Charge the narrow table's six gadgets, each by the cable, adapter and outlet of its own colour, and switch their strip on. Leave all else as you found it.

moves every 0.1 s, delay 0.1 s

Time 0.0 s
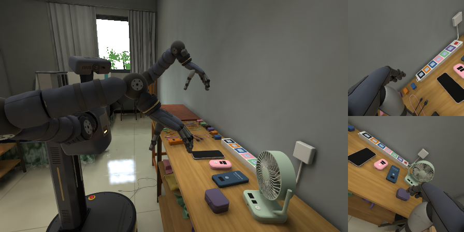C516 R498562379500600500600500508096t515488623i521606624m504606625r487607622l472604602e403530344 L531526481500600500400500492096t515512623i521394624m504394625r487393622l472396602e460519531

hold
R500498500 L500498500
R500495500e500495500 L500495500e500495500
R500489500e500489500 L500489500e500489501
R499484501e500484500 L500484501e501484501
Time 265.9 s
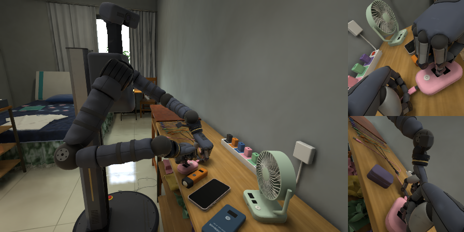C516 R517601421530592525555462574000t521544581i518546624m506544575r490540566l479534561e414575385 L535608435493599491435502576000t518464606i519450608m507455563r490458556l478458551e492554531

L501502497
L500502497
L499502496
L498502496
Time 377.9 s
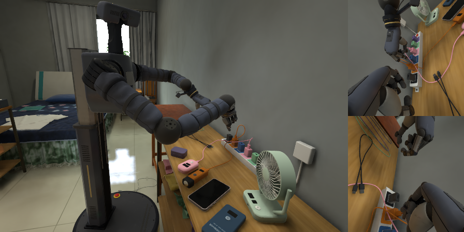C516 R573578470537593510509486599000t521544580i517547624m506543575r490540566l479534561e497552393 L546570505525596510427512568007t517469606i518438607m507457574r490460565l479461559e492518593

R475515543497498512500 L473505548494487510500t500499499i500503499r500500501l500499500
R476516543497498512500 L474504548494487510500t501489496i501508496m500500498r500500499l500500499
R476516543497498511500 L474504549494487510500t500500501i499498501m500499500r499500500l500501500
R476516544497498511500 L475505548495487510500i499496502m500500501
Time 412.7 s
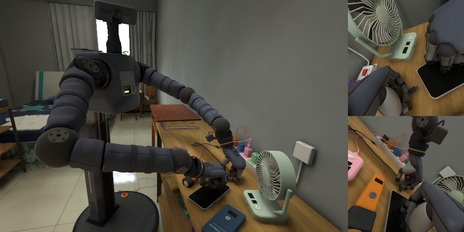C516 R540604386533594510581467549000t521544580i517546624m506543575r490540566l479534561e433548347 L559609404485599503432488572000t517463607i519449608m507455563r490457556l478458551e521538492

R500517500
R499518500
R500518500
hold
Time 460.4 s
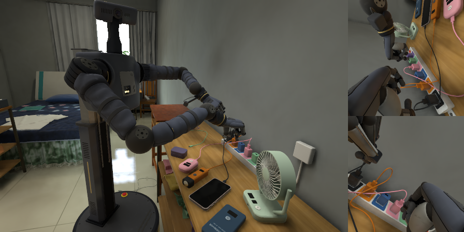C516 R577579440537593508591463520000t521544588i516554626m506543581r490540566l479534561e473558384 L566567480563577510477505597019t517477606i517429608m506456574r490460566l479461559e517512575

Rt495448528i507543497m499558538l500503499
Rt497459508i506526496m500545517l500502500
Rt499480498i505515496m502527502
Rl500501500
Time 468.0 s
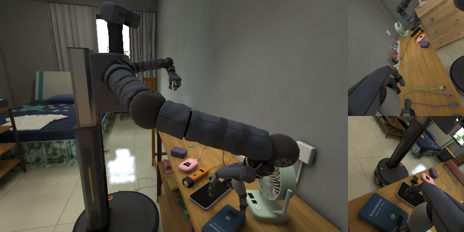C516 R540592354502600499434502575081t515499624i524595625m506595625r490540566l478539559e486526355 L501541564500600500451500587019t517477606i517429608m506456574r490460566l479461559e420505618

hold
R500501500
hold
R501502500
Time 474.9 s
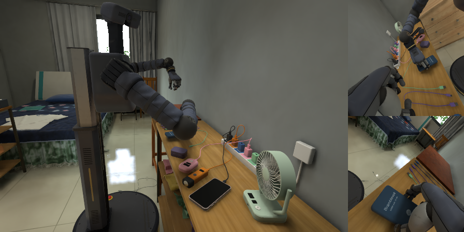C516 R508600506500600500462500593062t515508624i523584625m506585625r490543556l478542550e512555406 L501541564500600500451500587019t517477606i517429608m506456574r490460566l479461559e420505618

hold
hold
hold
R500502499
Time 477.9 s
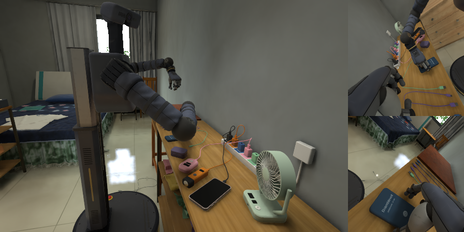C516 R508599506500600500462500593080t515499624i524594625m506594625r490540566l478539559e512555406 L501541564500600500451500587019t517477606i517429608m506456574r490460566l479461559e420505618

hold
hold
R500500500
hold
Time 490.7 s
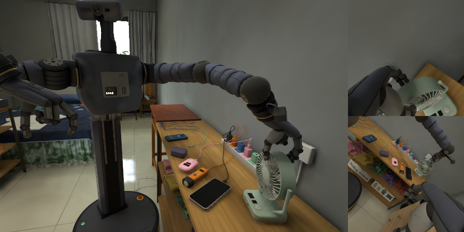C516 R421541356500600500594500533080t515499624i524594625m506594625r490540566l478539559e327515368 L579562366500599512400500502050t515484624i523419626m506421625r490460566l479461560e532504439

Lt500497500i500505500m500505500
Lt500496500i500505500m501505500
Lt500501500i500506500
Li500506500m500499500
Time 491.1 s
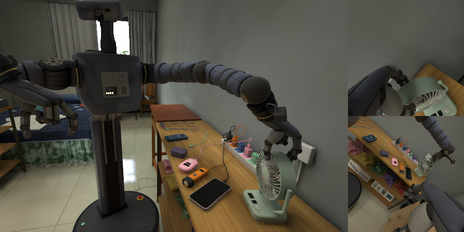C516 R421541356500600500594500533080t515499624i524594625m506594625r490540566l478539559e327515368 L579562366500599512400500502044t515483624i523424626m506424625r490460566l479461560e532504439

Lt501496499i500502499m500502499
Lt501486498i500504499m500505499r500500498l500500498
Lt502478496i499508498m500510497r500500497l501500497
Lt502478495i499510498m499510497
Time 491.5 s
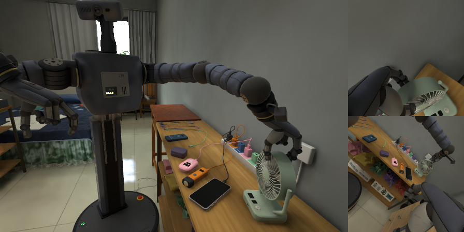C516 R421541356500600500594500533080t515499624i524594625m506594625r490540566l478539559e327515368 L579562366500599512400500502042t515482624i524425625m507425625r490460565l479461559e532504439

Li499512498m499511497r500500497l501499497
Lt502479495r500500497
Ll500500498
Lm500511497r500500497l500500498
hold
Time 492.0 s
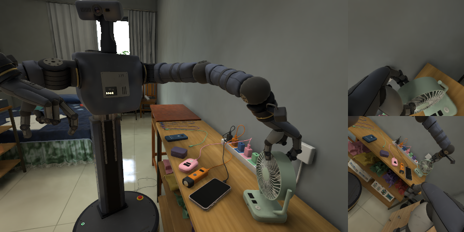C516 R421541356500600500594500533080t515499624i524594625m506594625r490540566l478539559e327515368 L579562366500599512400500502041t515481624i524426625m506425625r490460561l479460555e532504439

Li499511498r500499497l500499498
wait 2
Lr500499498l500499498
hold
L500497500
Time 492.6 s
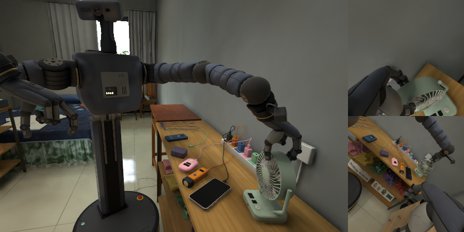C516 R421541356500600500594500533080t515499624i524594625m506594625r490540566l478539559e327515368 L579562366500599512400500502041t515481624i524426625m506425625r490458557l478459551e532504439

L500493500r499499499
L500487500
L499481500
L499482501
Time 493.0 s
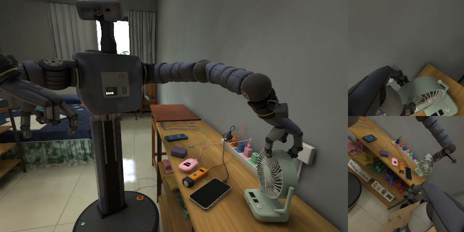C516 R422541356500600500594500533080t515499624i524594625m506594625r490540566l478539559e327516368 L579559366500599512400500502041t515481624i524426625m506426625r490458556l478458551e532503439

L499489501
hold
hold
L498499499500506500500e504494504
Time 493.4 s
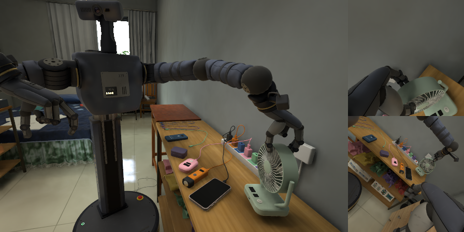C516 R422541356500600500594500533080t515499624i524594625m506594625r490540566l478539559e327515368 L579555366500599512400500502041t515481624i524426625m506426625r490458556l478458551e532501439

L495498498500512501500
L494497498499516501500t500478495
L493497498499518501500
L493497497499519502500
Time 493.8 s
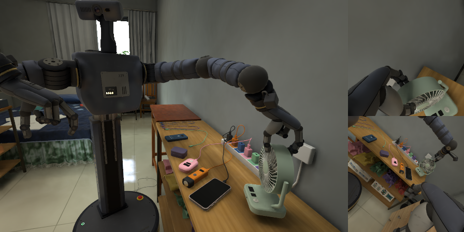C516 R421541356500600500594500533080t515499624i524594625m506594625r490540566l478539559e327515368 L577555365502599511402500520041t515481624i524426625m506425625r490458556l478458551e535499443

L492498496498519502500
L492497497498519501500
L492497497499519501500
L493497497499518501500
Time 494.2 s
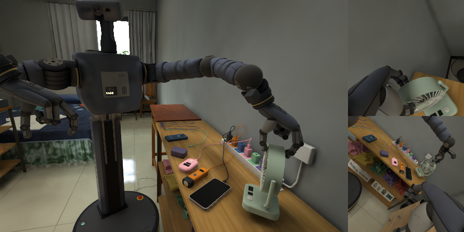C516 R422541356500600500594500533080t515499624i524594625m506594625r490540566l478539559e327515368 L574554363503600509413498550041t514481624i524426625m506425625r490458556l478458551e541498452

L493498497499518501500e507499512
L493497497499519501500e507499513
L492497497499519501500e506500511
L492497497499518501500e505502509
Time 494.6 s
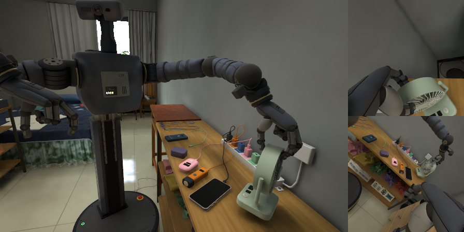C516 R422541356500600500594500533080t515499624i524594625m506594625r490540566l478539559e327515368 L571554362504600507428498569041t514481624i524426625m506425625r490458556l478458551e544498456

L493497497499518500500e505504508
L493497496499519500500e504503507
L493498497499519500500
L493497497499518500500
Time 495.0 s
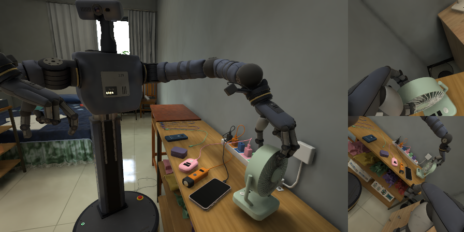C516 R422541356500600500594500533080t515499624i524594625m506594625r490540566l478539559e327515368 L568553360505600504450499586041t514481624i524426625m506425625r490458556l478458551e546499459

L492497497499518500500
L492497497499519500500
L493497497500519500500
L493497497500519500500
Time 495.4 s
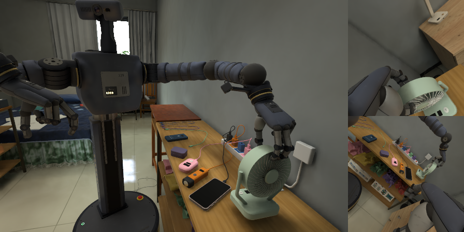C516 R421541356500600500594500533080t515499624i524594625m506594625r490540566l478539559e327515368 L565553358506600501475500597041t514481624i524426625m506425625r490458556l478458551e547502461

L492497497500519499500t502478495
L492497497500519499500
L492497497500519499500
L492498497499518499500
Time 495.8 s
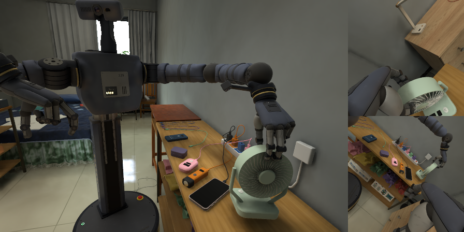C516 R422541356500600500594500533080t515499624i524594625m506594625r490540566l478539559e327515368 L562552357507600499503500600041t514481624i524426625m506425625r490458556l478458551e546505459

L493497497500518499500e495504490
Re500501500 L493497497500519499500e493502488
L492498497500519498500e493503487
Re499500500 L493504498500516498500e493505489
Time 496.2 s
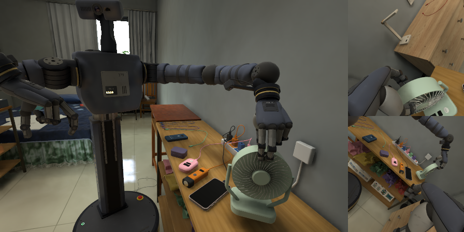C516 R421541356500600500594500533080t515499624i524594625m506594625r490540566l478539559e327515368 L559552355509600496534500594041t515481624i524426625m506425625r490458556l478458551e543508454

L494509497500512499500e494505490
L497515499
L498515500500502500500
L500510501
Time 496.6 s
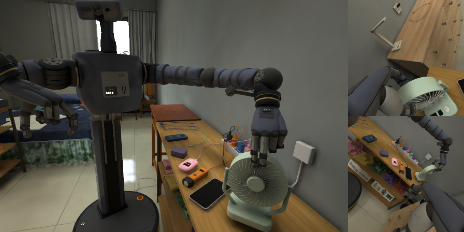C516 R422541356500600500594500533080t515499624i524594625m506594625r490540566l478539559e327514368 L557557354509599495544500590041t515481624i524426625m506425625r490458556l478458551e542510451

L500503501
hold
hold
hold
hold
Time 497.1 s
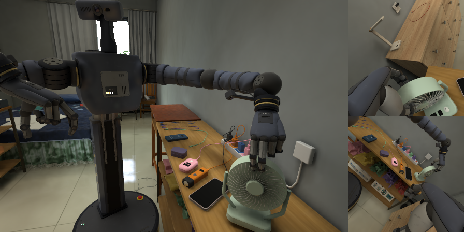C516 R421541356500600500594500533080t515499624i524594625m506594625r490540566l478539559e327514368 L557559354509599495544500590041t515481624i524426625m506425625r490458556l478458551e542512452

hold
L499497500
hold
hold
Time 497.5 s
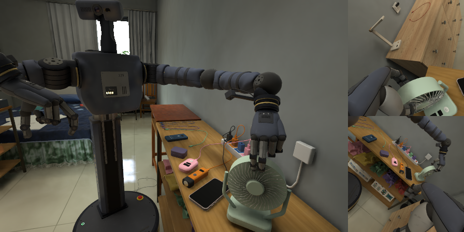C516 R422541356500600500594500533080t515499624i524594625m506594625r490540566l478539559e327514368 L557559354509599495544500590041t515481624i524426625m506425625r490458556l478458551e542512452

hold
L500501501
L500504501
L500506501
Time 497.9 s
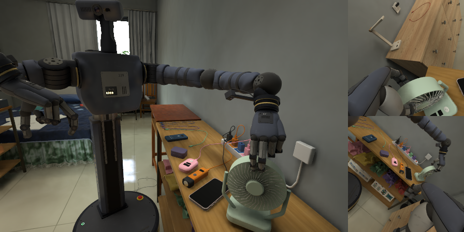C516 R421541356500600500594500533080t515499624i524594625m506594625r490540566l478539559e327514368 L557559354509599495544500590041t515481624i524426625m506425625r490458556l478458551e542512452

L499505500
hold
hold
L500499501
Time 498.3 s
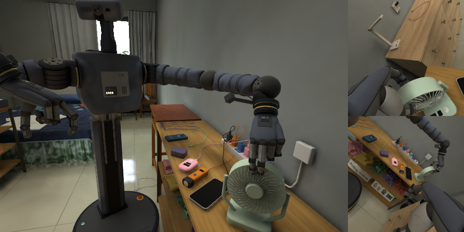C516 R421541356500600500594500533080t515499624i524594625m506594625r490540566l478539559e327514368 L557561354509599495544500590041t515481624i524426625m506425625r490458556l478458551e542514452

hold
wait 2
L500500501t501489498i499506499m500506498
Lt500501500i500501500m500501500
Lt500502500i500498500m500498500
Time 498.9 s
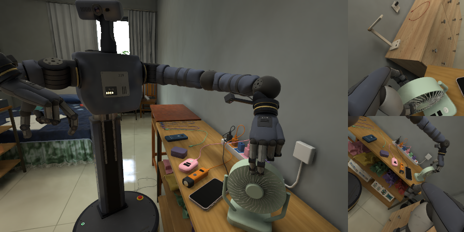C516 R421541356500600500594500533080t515499624i524594625m506594625r490540566l478539559e327514368 L557562354509599495544500590041t515482624i524426625m507425625r490458556l478458551e542514452

Lt500502500i500497500m500497500
Lt500503500i500496500m500496500
Lt500507500i500493500m500493500r500501502l500501501
Lt500510500i500490500m500490500r501503503l501503503
Lr500502506l501502505
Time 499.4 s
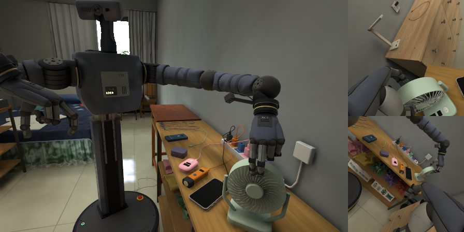C516 R421541356500600500594500533080t515499624i524594625m506594625r490540566l478539559e327514368 L557561354509599495544500590054t515488624i524419626m507419625r490458557l478459551e542514452

Li500495500r500501504
Lr500500503l500500503
Lr500500502l500499503
Lr500500502
Lr500500502l500500502
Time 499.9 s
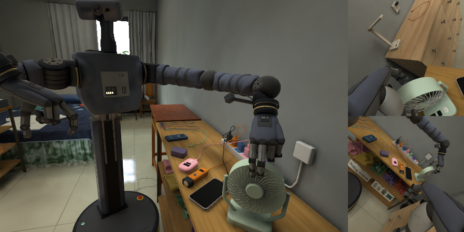C516 R421541356500600500594500533080t515499624i524594625m506594625r490540566l478539559e327514368 L557561354509599495544500590067t515494624i524413626m507413625r490460562l478461557e542514452

Lr500500502
Lr500500502l500500501
Lr500500502l501500501
hold
hold
